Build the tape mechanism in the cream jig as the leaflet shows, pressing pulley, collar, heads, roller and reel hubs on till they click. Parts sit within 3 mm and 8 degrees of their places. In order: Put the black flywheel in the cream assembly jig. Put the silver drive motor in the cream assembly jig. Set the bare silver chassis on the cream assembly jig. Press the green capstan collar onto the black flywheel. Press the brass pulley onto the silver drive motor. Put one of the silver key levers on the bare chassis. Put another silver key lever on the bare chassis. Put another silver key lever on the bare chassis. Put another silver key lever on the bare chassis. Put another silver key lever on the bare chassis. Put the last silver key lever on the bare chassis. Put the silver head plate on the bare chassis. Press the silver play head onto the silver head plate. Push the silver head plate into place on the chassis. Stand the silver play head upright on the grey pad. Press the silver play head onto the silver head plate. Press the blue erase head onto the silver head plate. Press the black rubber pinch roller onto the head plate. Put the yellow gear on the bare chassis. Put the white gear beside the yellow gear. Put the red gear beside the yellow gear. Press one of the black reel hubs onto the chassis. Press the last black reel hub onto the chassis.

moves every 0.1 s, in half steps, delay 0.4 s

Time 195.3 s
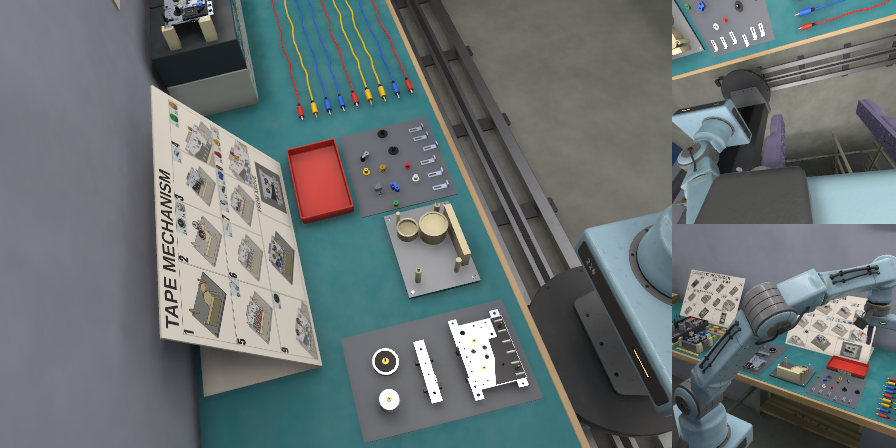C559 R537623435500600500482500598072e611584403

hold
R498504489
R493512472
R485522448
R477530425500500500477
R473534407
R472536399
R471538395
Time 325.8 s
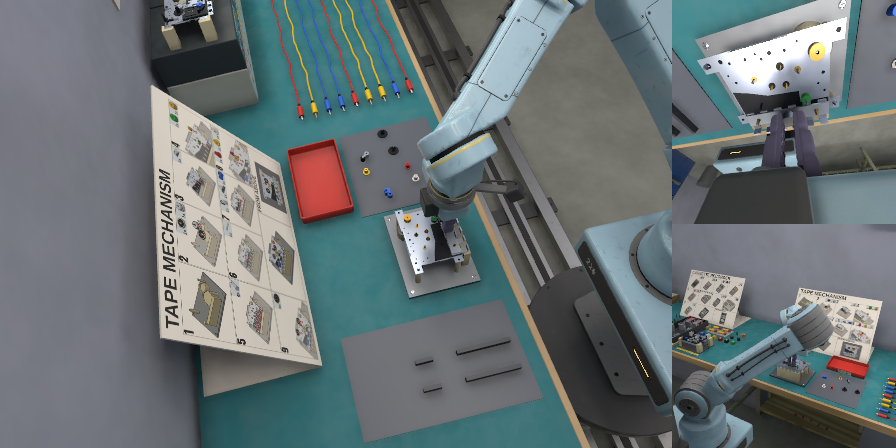C559 R525681353501600500482500598010e578603409

R500508502
R500510502
hold
hold
R500506502
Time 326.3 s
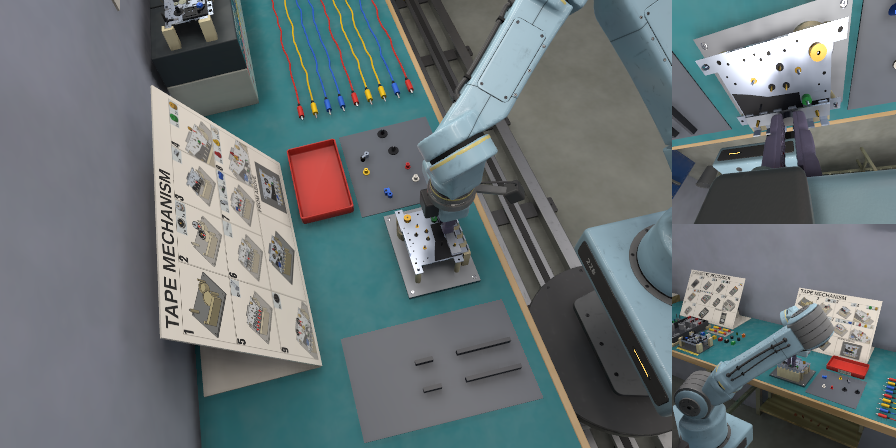C559 R525682353501600500482500598010e578603409

R500504502
R500500502
R500496502
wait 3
R500502502
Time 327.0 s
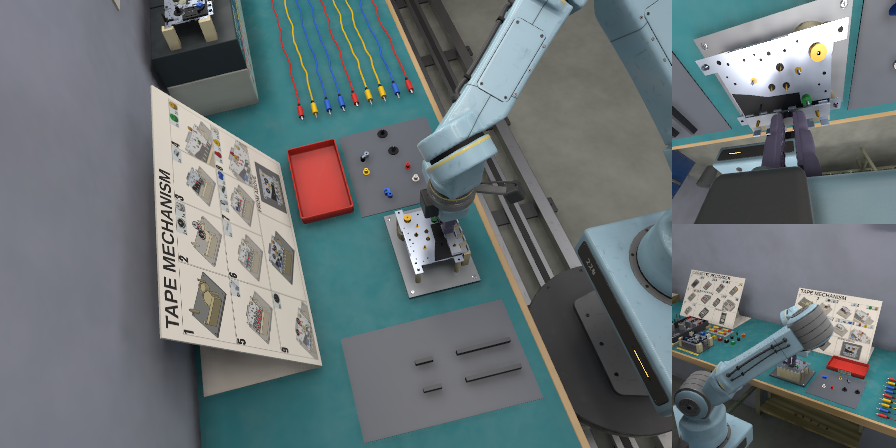C559 R525682353501600500482500598010e578603409

hold
R500502502
R500502502502500500514
R500502502502500500505
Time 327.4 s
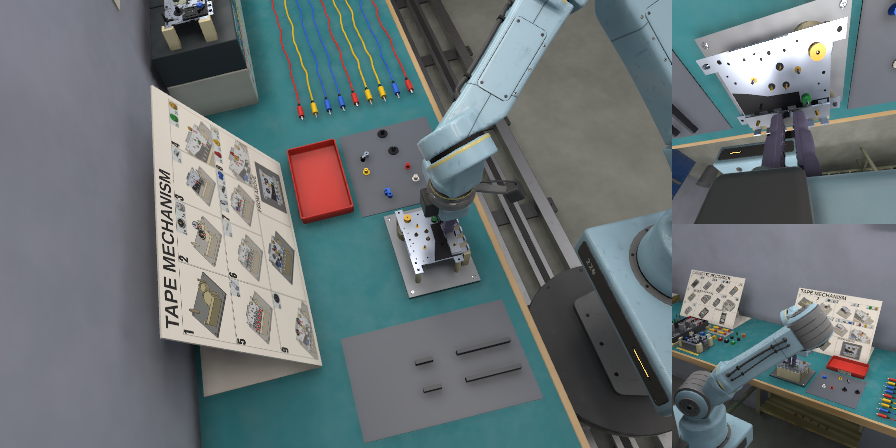C559 R525681353501600500482500598010e578603409

hold
hold
hold
hold
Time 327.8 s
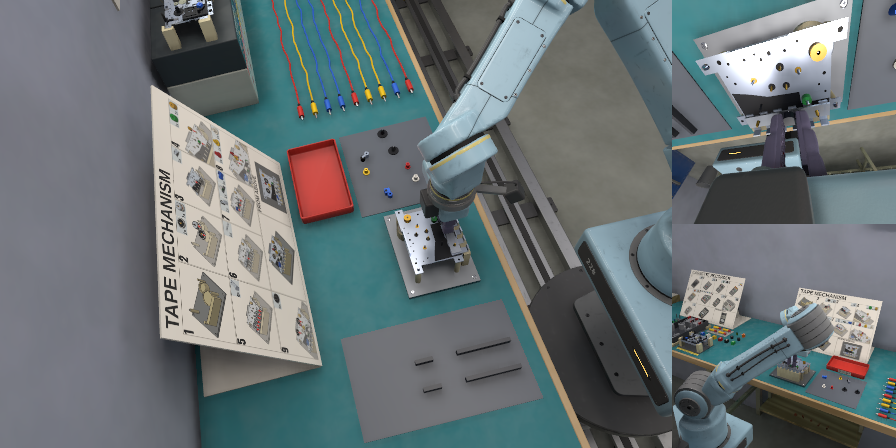C559 R525681353501600500482500598016e578603408

R500498500
R500494498
R500482500
R495472507
R477476526
R459488547500498500510
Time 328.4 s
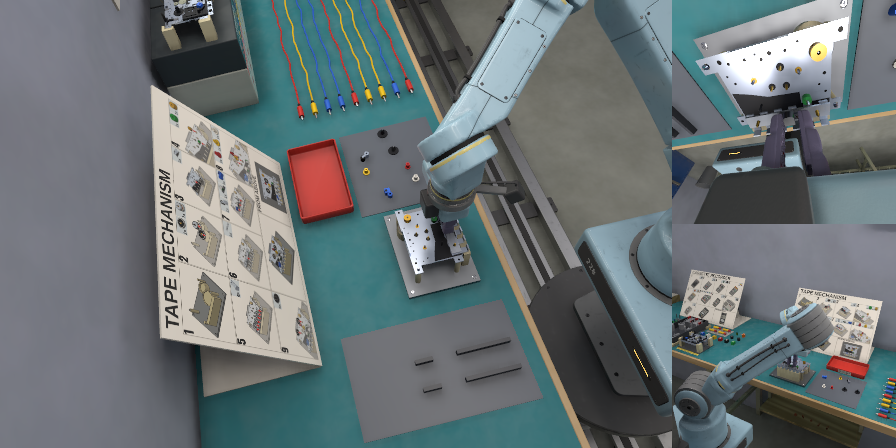C559 R525681353501600501482500598015e578603408

R445508565
R437526574e483538523
R438538572500498502500
R445544563
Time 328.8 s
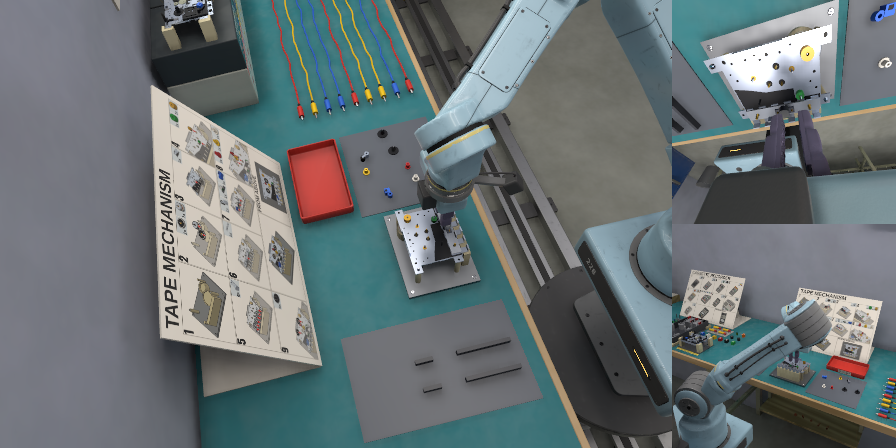C559 R522676357501600501482499598015e580601408

R456548553
R469546537
R481540523
R490530510
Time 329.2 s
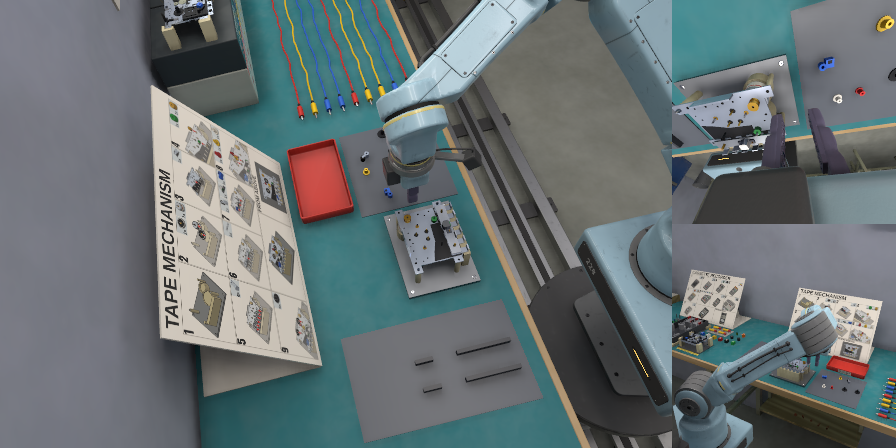C559 R511681370501600500480500598025e577607412

R495518503
hold
R500498498500498500500
hold
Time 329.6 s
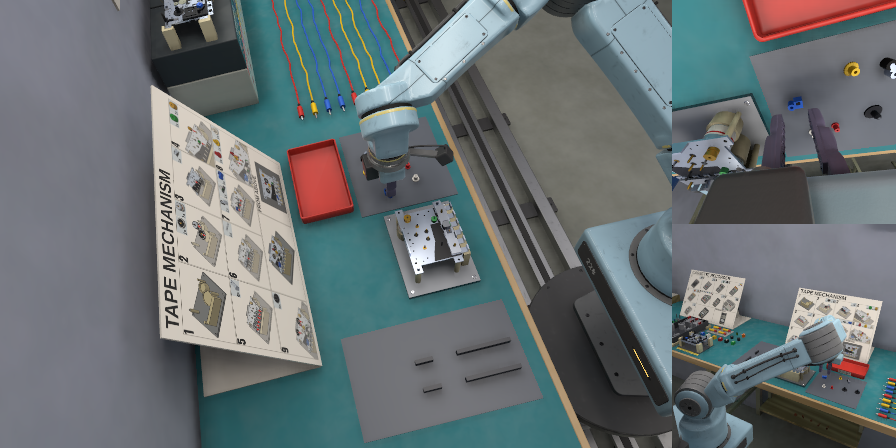C559 R504691379500600500480500598025e573615414

R500500500
hold
R500504500
R500510500
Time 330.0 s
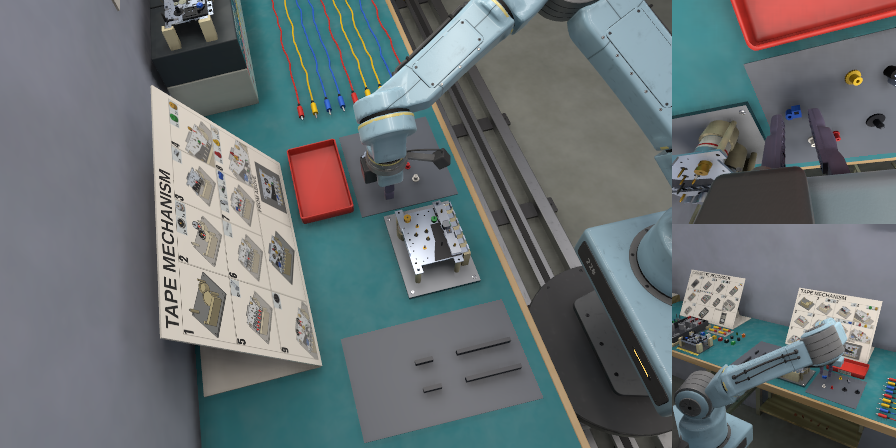C559 R503693380500600500479500598025e572616415

R500514500
R502514500
R502508502
R499502504500500500486
R499500504
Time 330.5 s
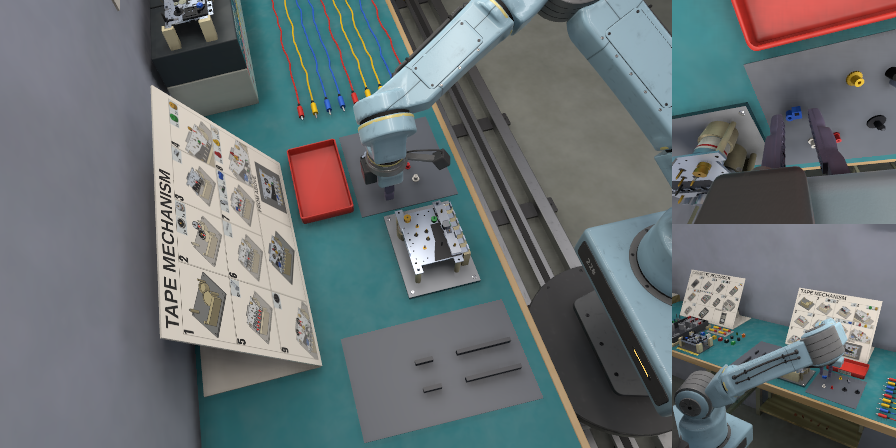C559 R503694380500600500479500598025e571617415

hold
hold
hold
hold
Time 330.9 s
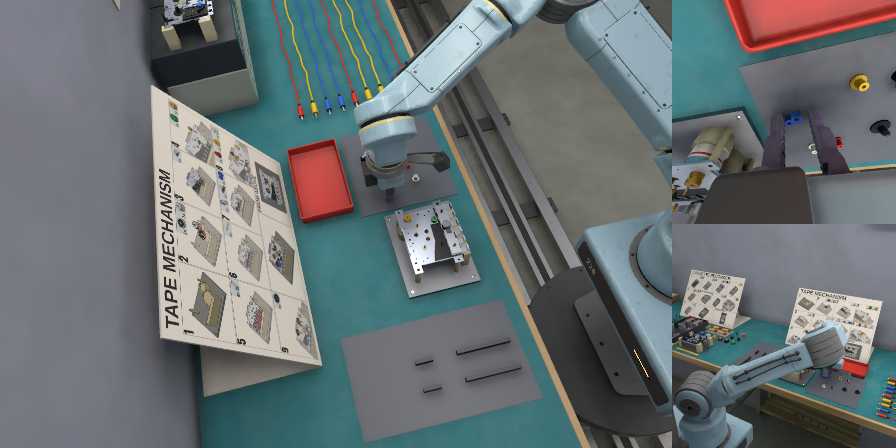C559 R503696380500600500479500598023e571618415

R500498500
R500482500500500500490
R503462496
R514442478
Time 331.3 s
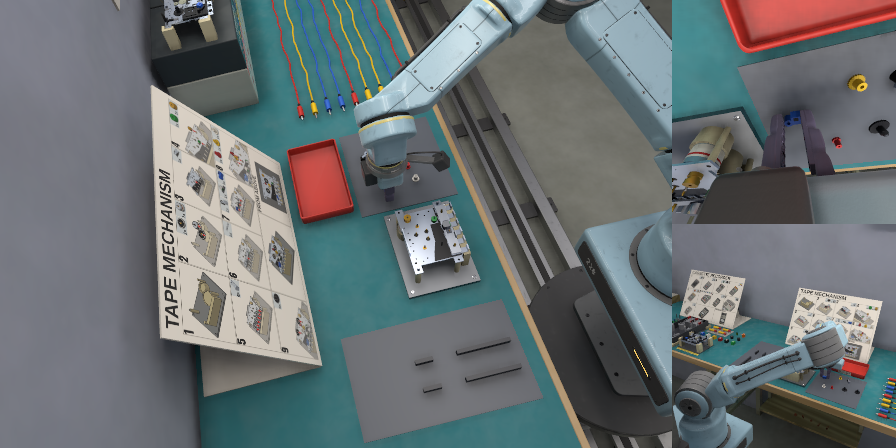C559 R503696380500600500479500598017e571618415

R528432456500502500500
R545440433
R557454415e518460479
R562472410e510470481
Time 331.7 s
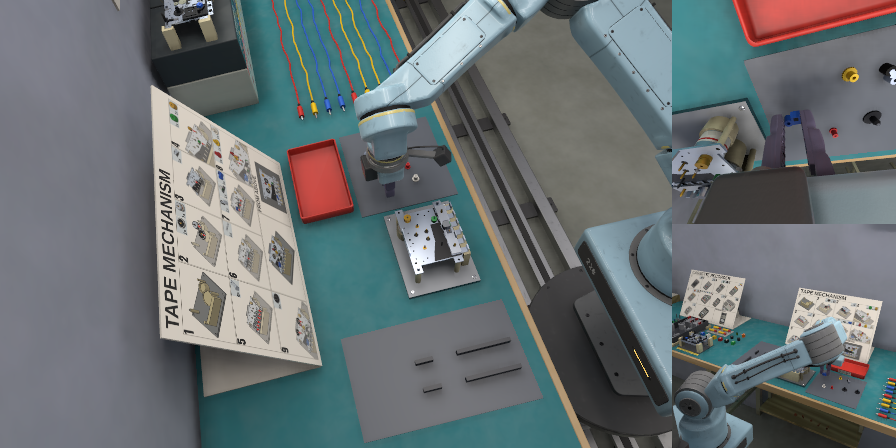C559 R504690380500600500479500598017e573615415

R564482408e502474478
R556494419e494482479
R548502430500502498500e490490480
R531510453e486498487
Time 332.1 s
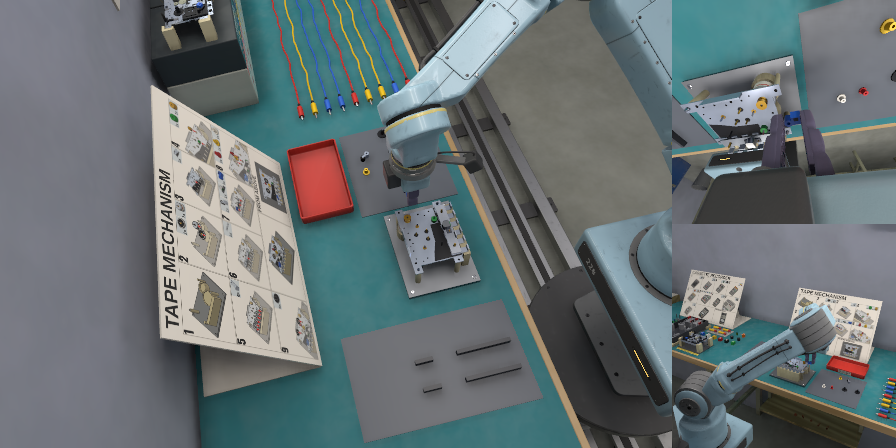C559 R514678364500600501480499598017e577605410

R520514469e487502493
R509510485e492504499
Re498502500
hold
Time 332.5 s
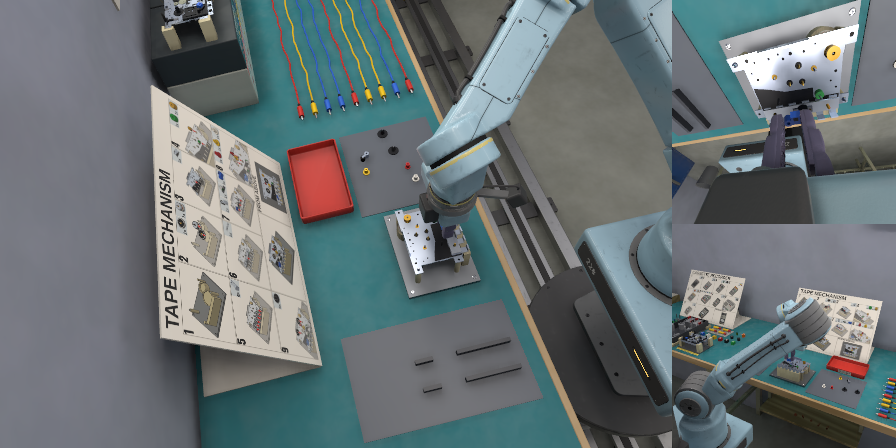C559 R526678346501600501481499598017e576601405

hold
R500502502498500500500
R500506502498500502500
R500510500
R500512500
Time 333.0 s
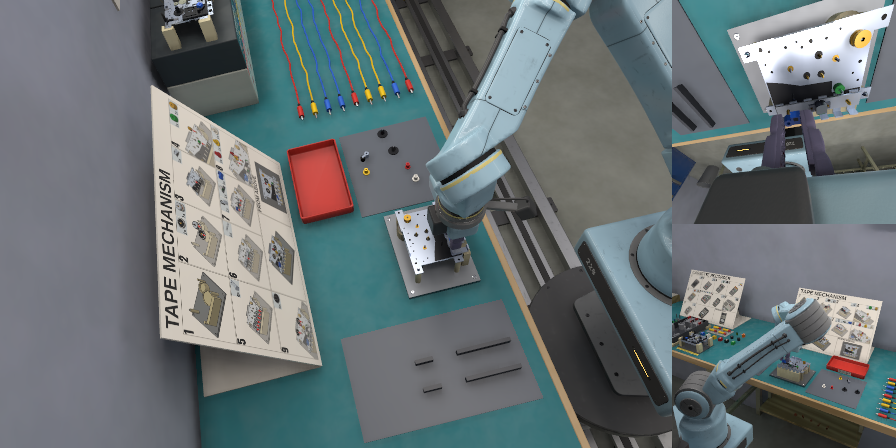C559 R527679345501600501481499598017e575601404

hold
hold
R500504502
hold
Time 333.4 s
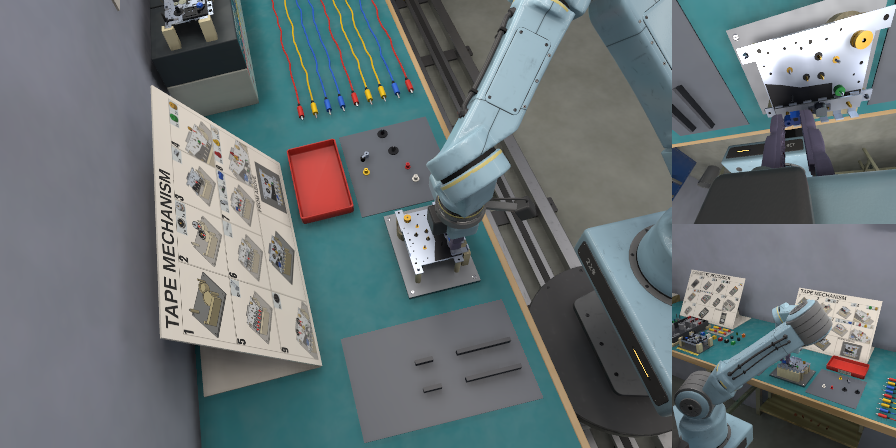C559 R527680345500600500481500598017e575602405

hold
R500508502
R500512502
R500516502
R500516502
R500512502
R500510502
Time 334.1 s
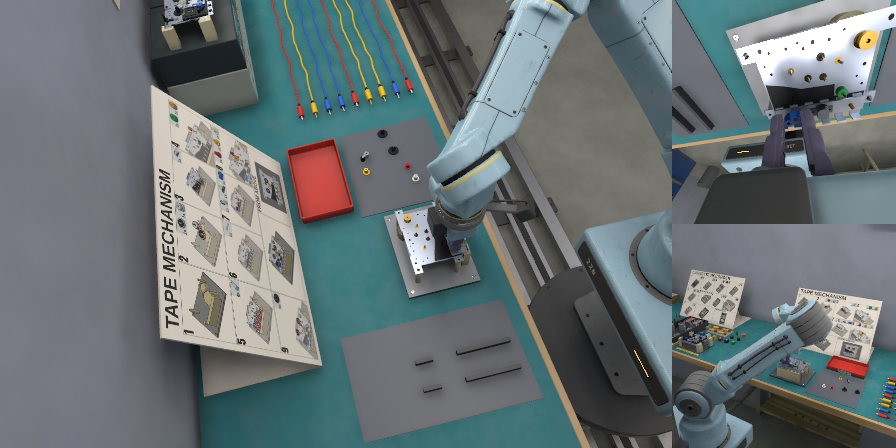C559 R527681345500600500481500598017e574603405

R500508502
R500504502
R500500502
R500496502
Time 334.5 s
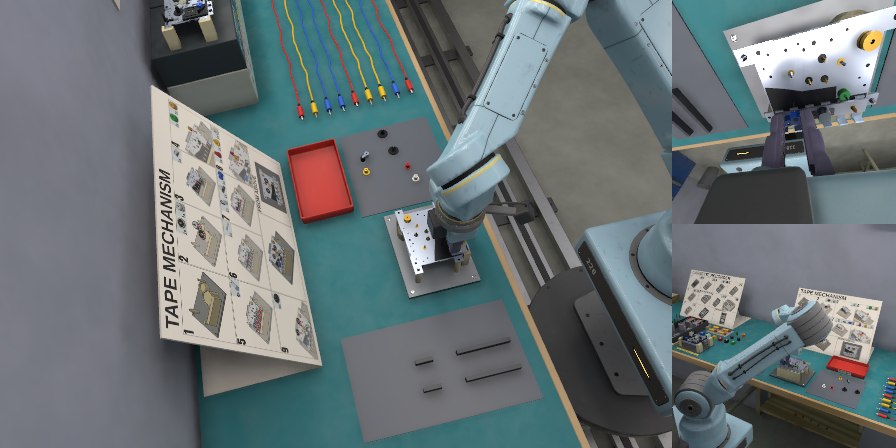C559 R527682345500600500481500598017e574603405

hold
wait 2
R500502502
R500504502
hold
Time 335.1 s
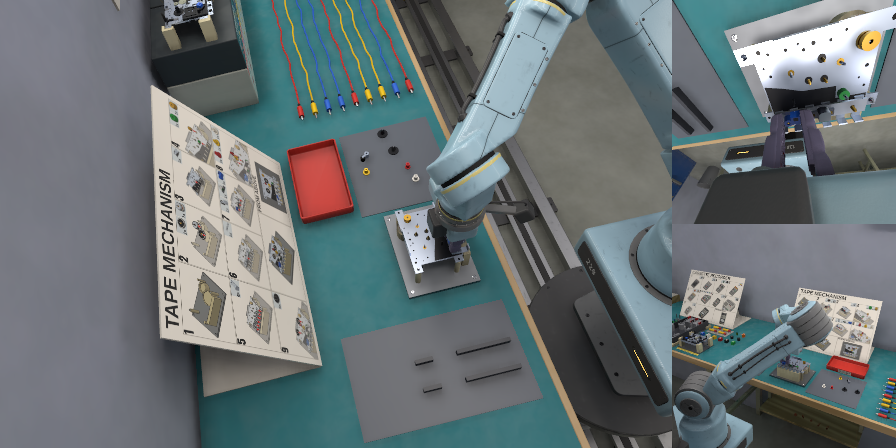C559 R527682345500600500481500598017e574603405

R500500502500500500515
R500500502500500500504
hold
hold
hold
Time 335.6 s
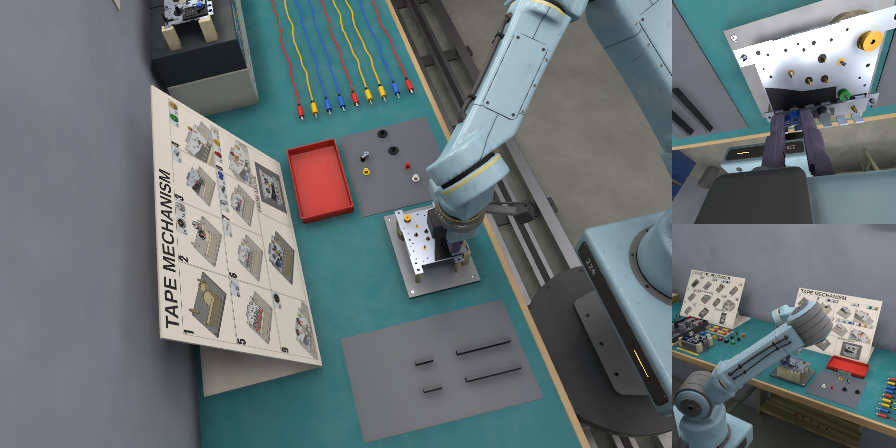C559 R527682345500600500481500598017e574603405

hold
R500500502
R500494500
R500480502
R494466509500498500500
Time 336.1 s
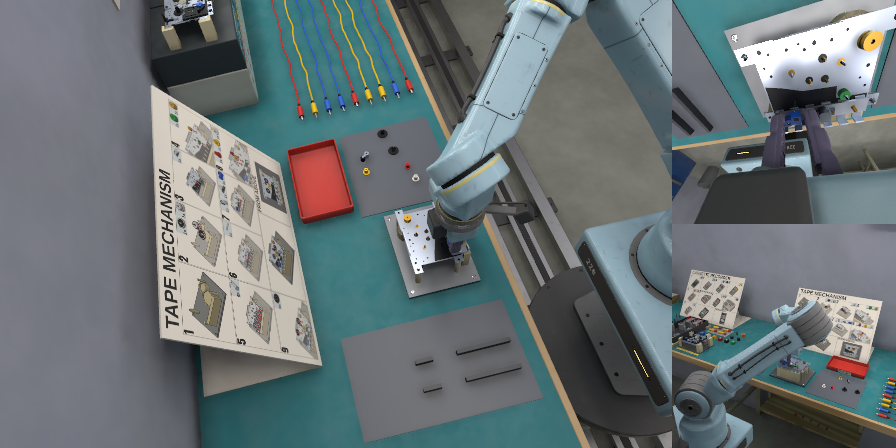C559 R527682344500600500481500598021e574603405

R479468539502488500500
R463480566500480500495
R453496589500476500500
R447508598500472500500e508528532
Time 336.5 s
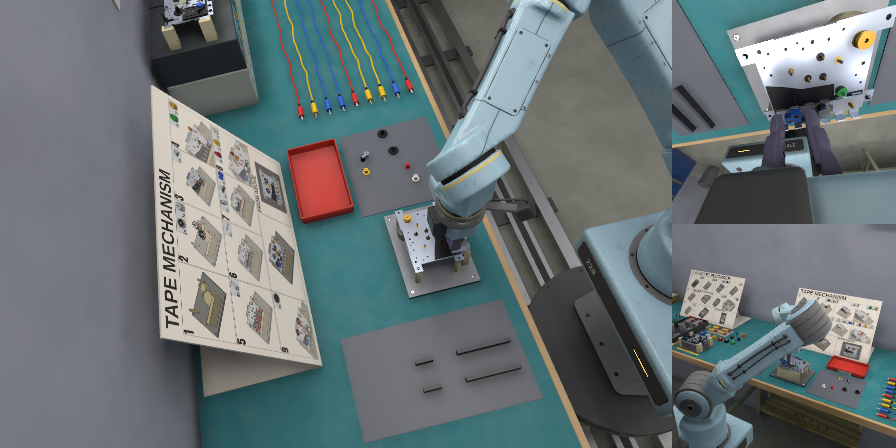C559 R527678345500600500481500598021e576601405

R445514598500470500500e500534531
R442520601500470500500e497534528
R445524596502472500500e492532521
R445530598502472500500
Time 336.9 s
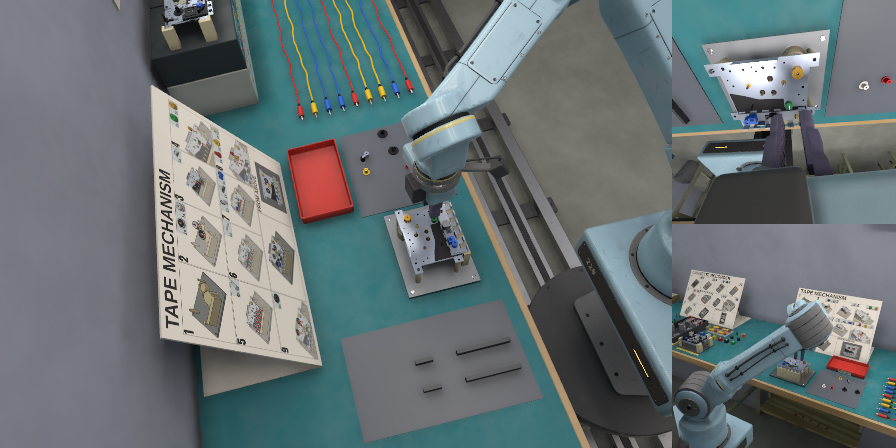C559 R519676360500600500466500594016e580602408

R448532592500472502500
R451534588502474502500
R457538575502478500500
R464538560500482500500
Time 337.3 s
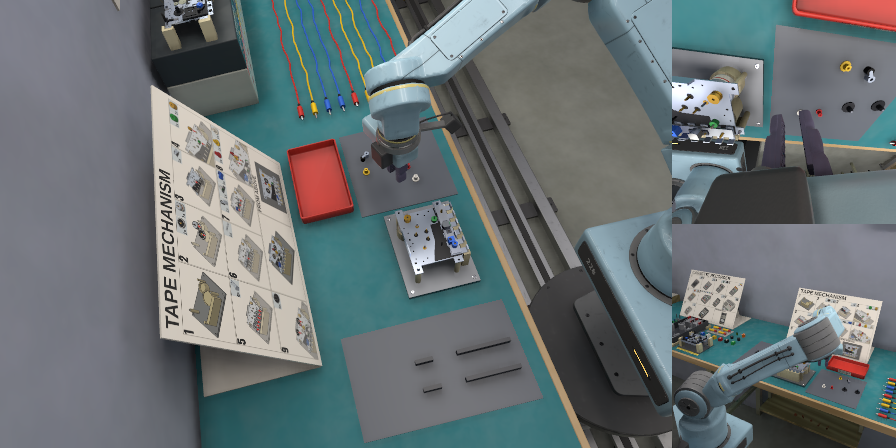C559 R507680382501600500446501584016e579609414

R476534540500488500500
R488526522502494502500
R494516509
hold
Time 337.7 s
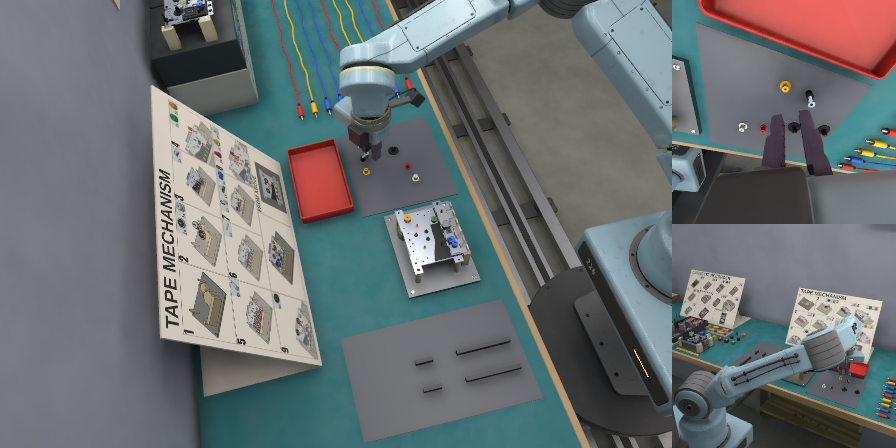C559 R497688400501600500432501573016e575618417

hold
hold
R500504498
R500510498
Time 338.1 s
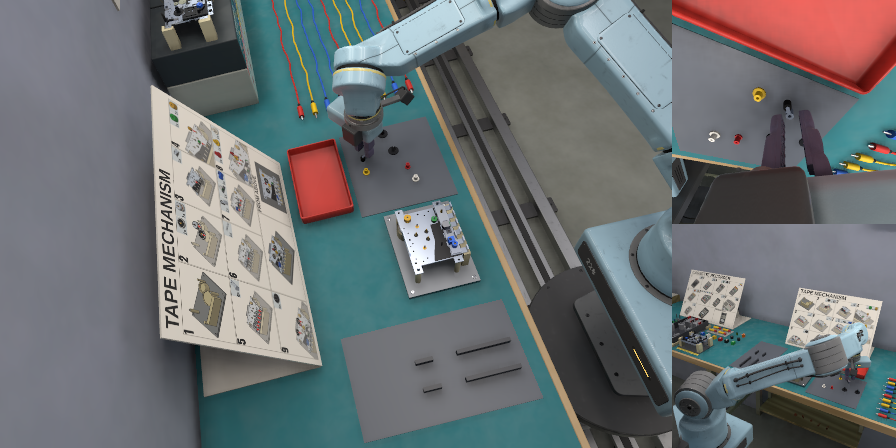C559 R495693404500600500429500570016e572623419

R500514500
R498514500
R498510502
R497502504
hold
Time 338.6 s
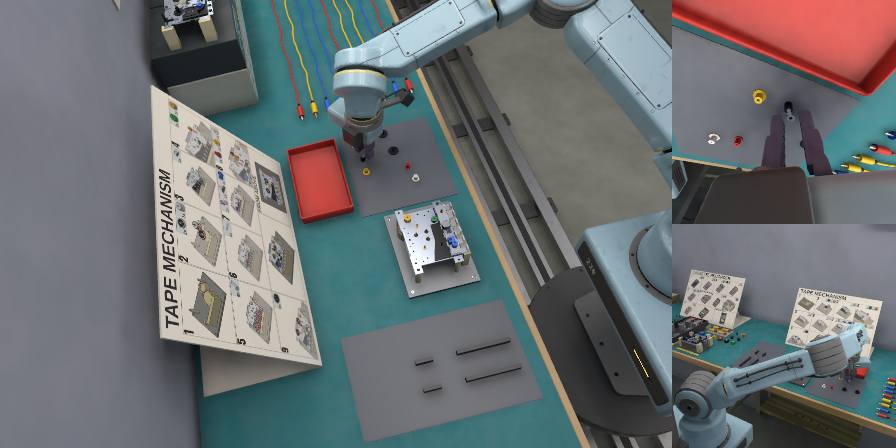C559 R495694404500600500429500570016e572623419

R498500500
R500500500500498500490
R500500500
hold
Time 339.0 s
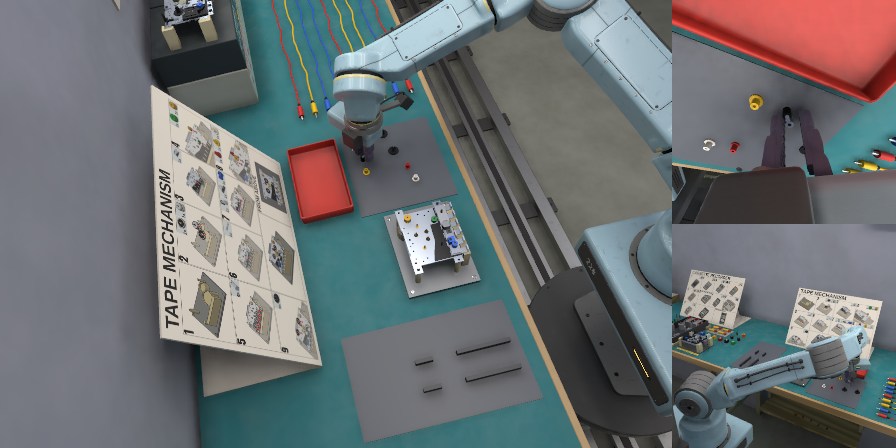C559 R494696405500600500429500570016e572624419

hold
hold
hold
R500498500
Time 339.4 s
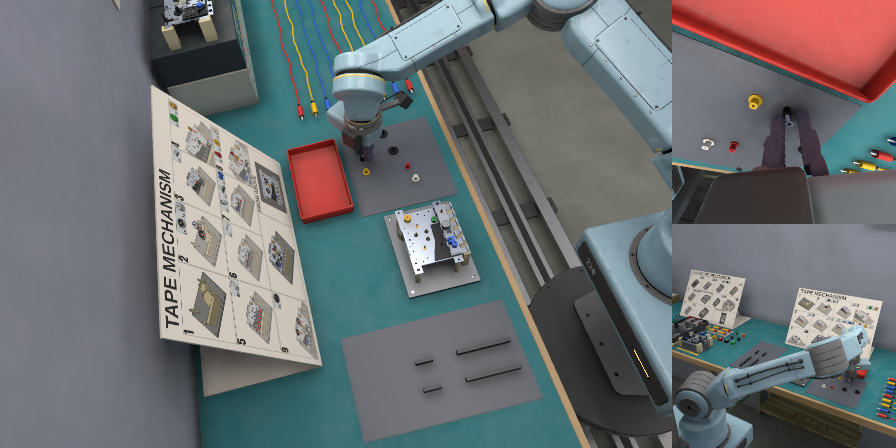C559 R494696405500600500428500570009e572624419

R500484498
R505466495
R519456473500498500500
R536454450500496500500
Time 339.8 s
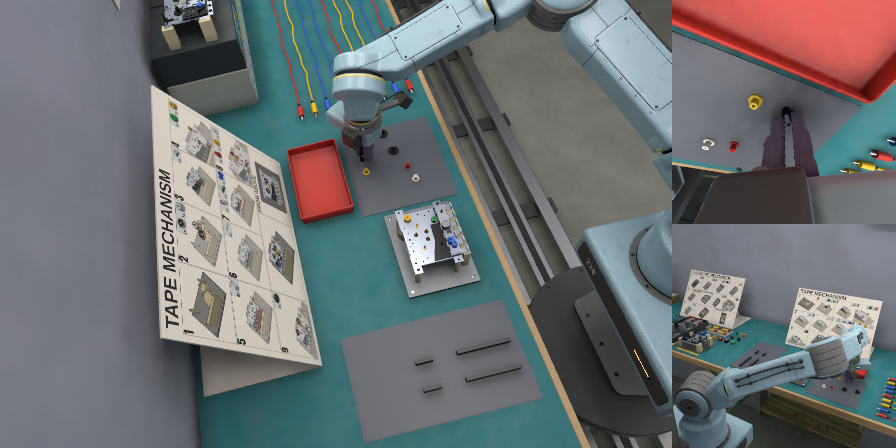C559 R494696405500600500428500570008e572624419

R550458430500492500500e531460496
R558462419500490498500
R561468414500490498500
R561472412500492500500
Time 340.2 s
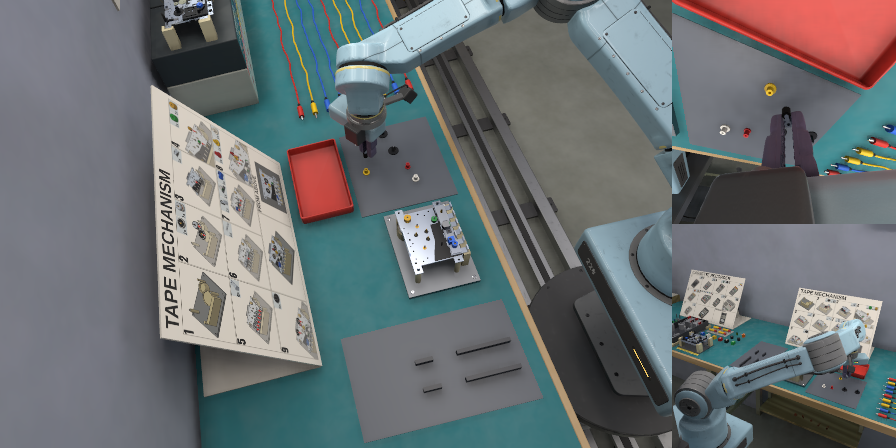C559 R497689401500600500428500569008e574620418

R563478412498492500500
R561482416498490500500
R552490428498492500500e508484491
R544498439500494498500e501492494
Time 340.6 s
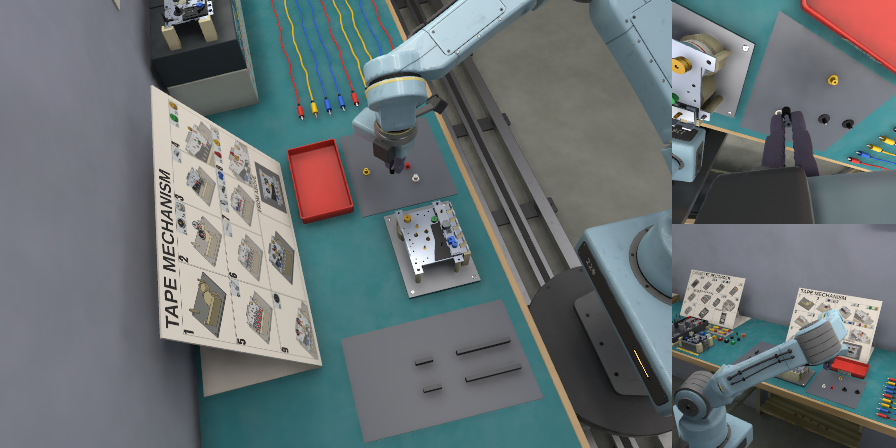C559 R509681383500600501423499564008e580611416

R530506457500496498500
R517510473
R508508487498498500500
hold
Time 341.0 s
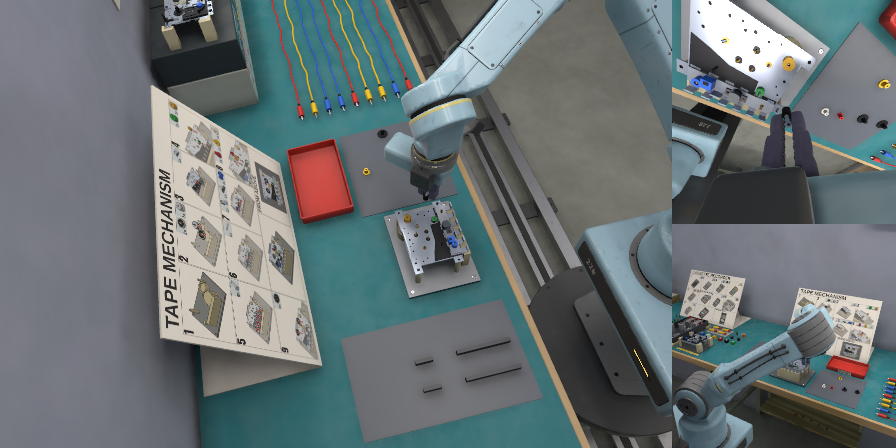C559 R521677366500600500419500559008e584604413

hold
hold
R500502500498500502500
R500506500498498502500
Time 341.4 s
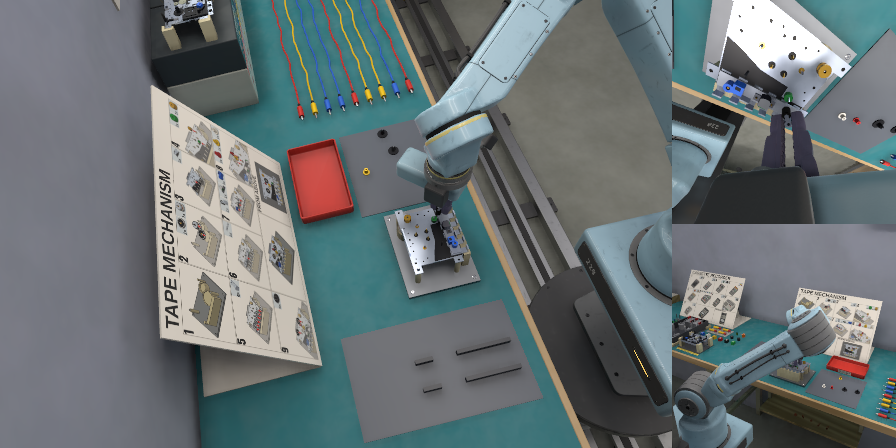C559 R525679361500600500418500557008e583604413

R500510500
R500512500
R500510500
R500504500
hold
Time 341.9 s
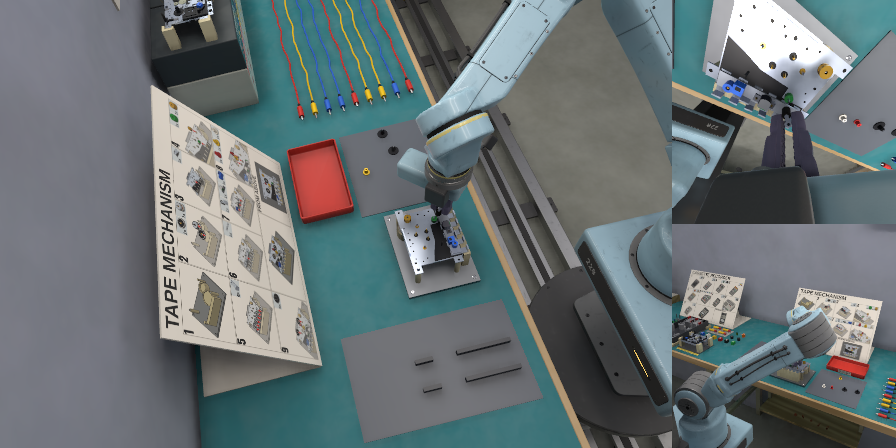C559 R525680361499600499418500557008e583605413

hold
R500504500
R500508500
R500508500
R500508500
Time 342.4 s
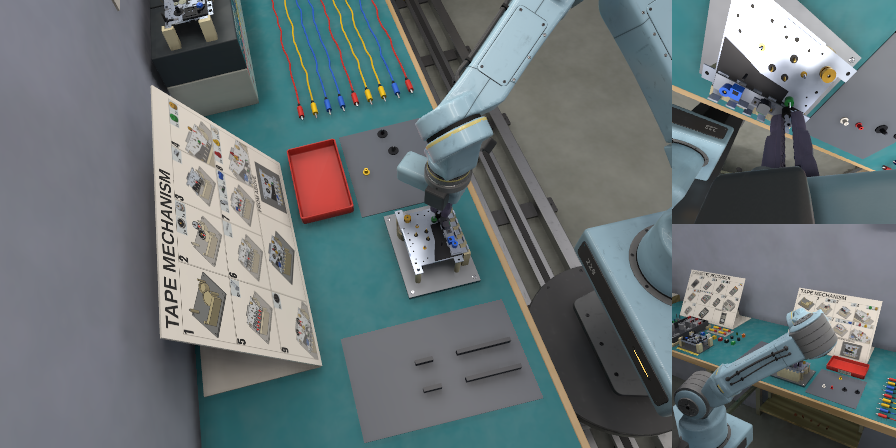C559 R525681361500600499418500557008e582606414

R500508500
hold
R500506500
R500502500
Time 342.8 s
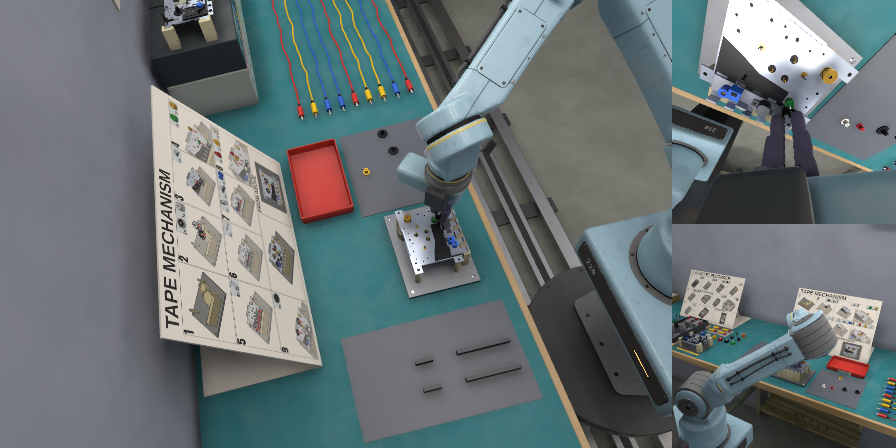C559 R525682361499600499418500557008e582606414

R500500500
R500496500
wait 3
R500500500
R500502500
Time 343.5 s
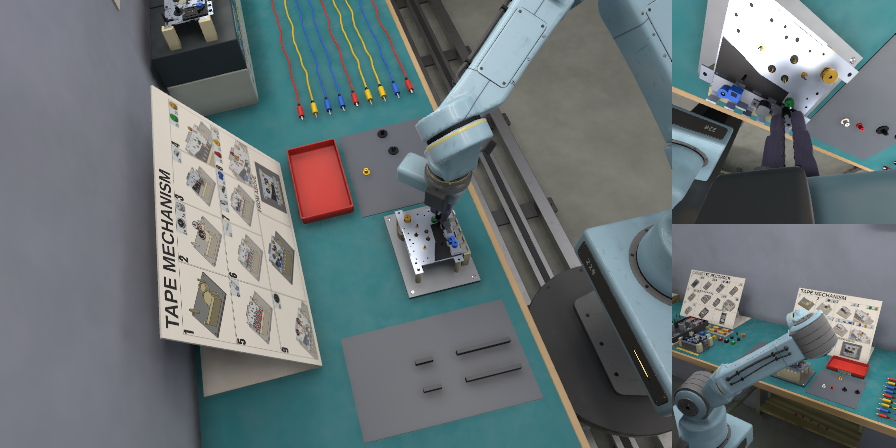C559 R525682361500600499418500557008e582606414

hold
R500500500500500502504
hold
hold
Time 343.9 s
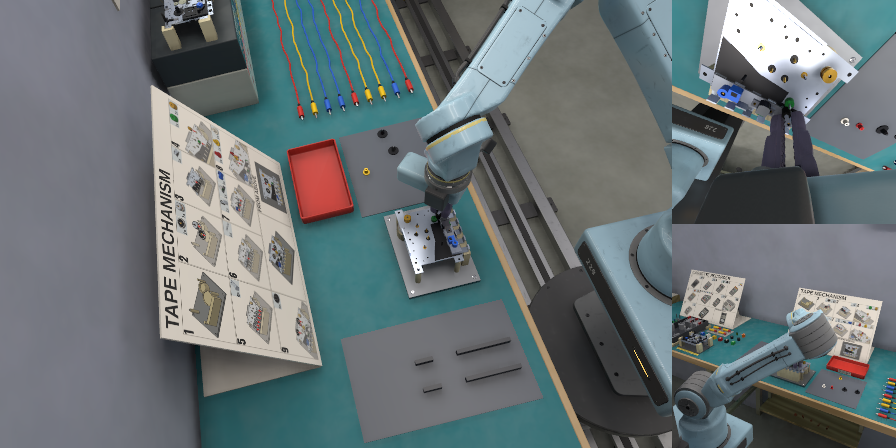C559 R525682361500600499418500557008e582606414

hold
hold
R500498500
R500494500
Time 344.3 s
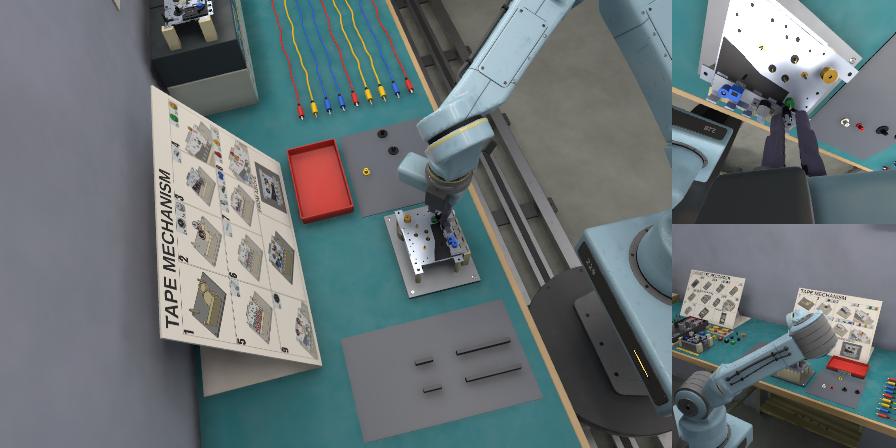C559 R525682361499600499418500557012e582606414

R500480502500502500500
R495470505500506500500
R480472521500522498500
R464484538500538498503
R449500554500554500500e489512506
R439512564500568500500
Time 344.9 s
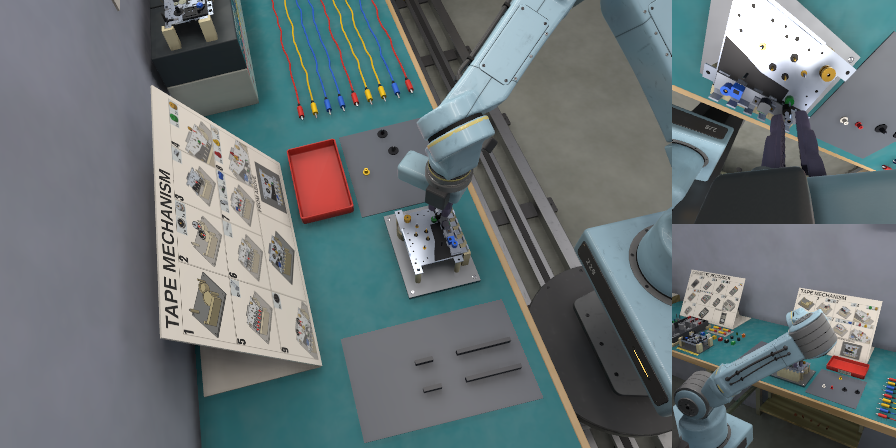C559 R525680361499600499418500557012e583605414

R434524569500574498500
R434530569500574498500
R432534571500572500500
R435538567502570500500
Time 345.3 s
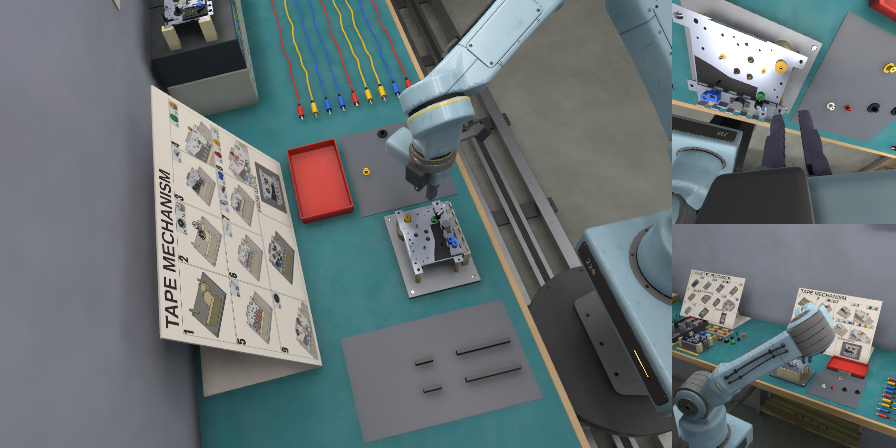C559 R518676368499600499436500577015e583604413

R447540557502560500500
R457540545500548500500
R472534529500532500500
R485528517502518500500
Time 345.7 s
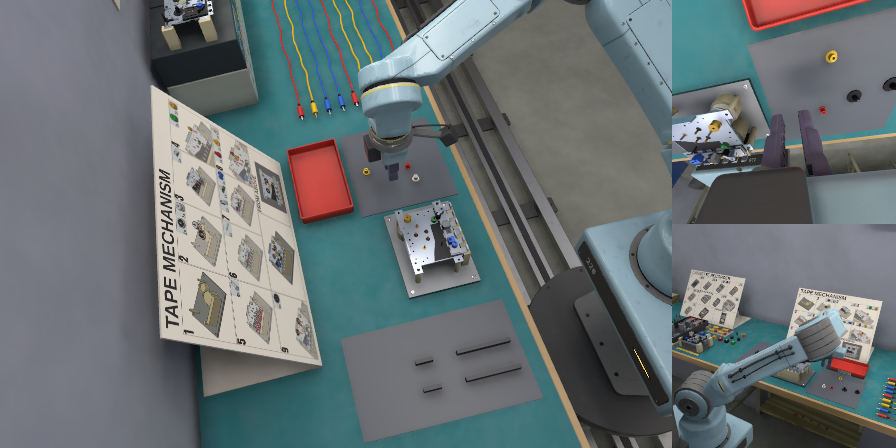C559 R503682384500600499486501599015e576611414

R493514507
R498506502
R500500500500500500500
hold
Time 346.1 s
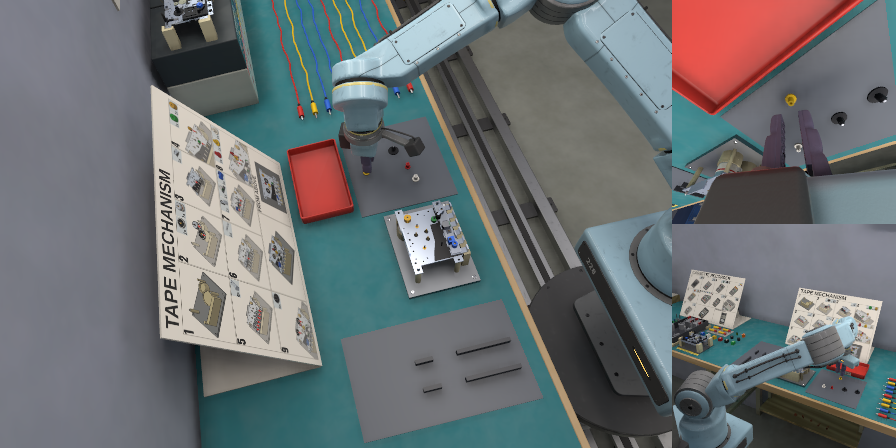C559 R494691394500600500523500597015e570618414

R500500500
R500504500
R500510500500502500500
R500512500
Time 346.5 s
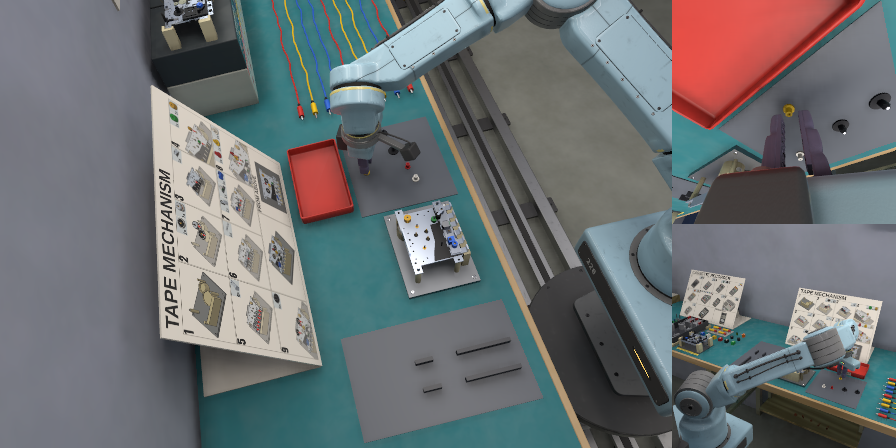C559 R493693395500600500526500597015e569619414

R500510500
R500506502
R502502502500500500485
R502500502
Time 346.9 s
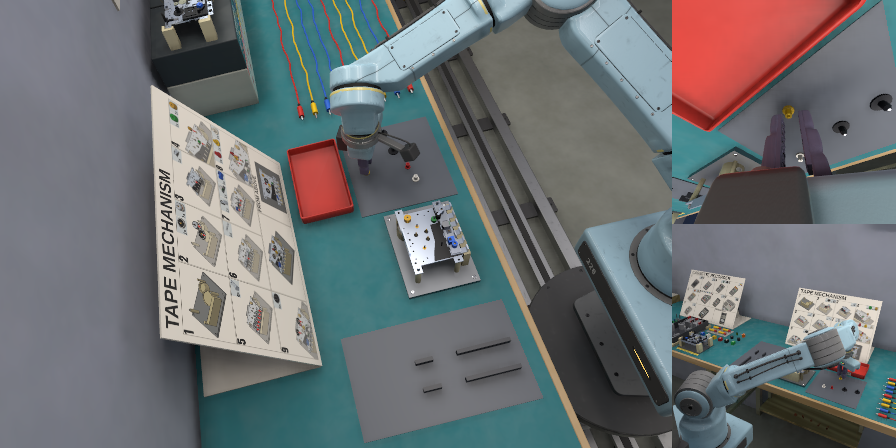C559 R493694395500600500527500596015e569620415

hold
hold
hold
hold
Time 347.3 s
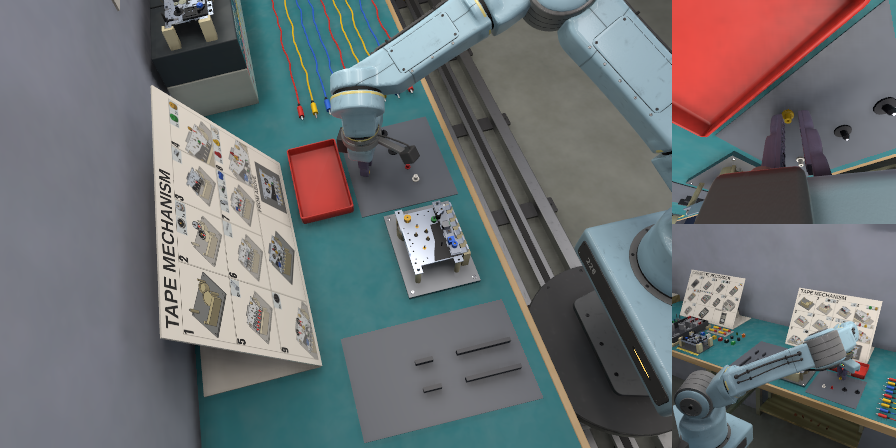C559 R493695395500600500527500596008e569621415

R500498500
R500484500
R500468498500502500500
R509458483500512500500
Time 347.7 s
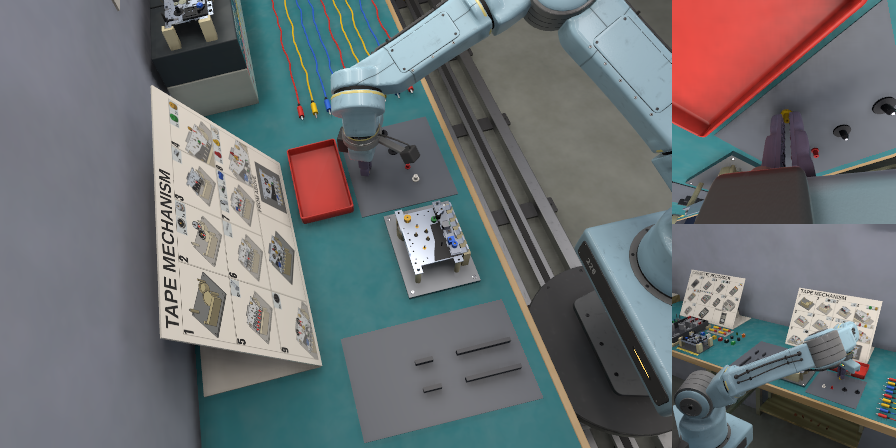C559 R493695395500600500527500596006e569621415

R521460465500526500500
R535462442500542500500e518466489
R545464423498552498500
R551468412498560498500
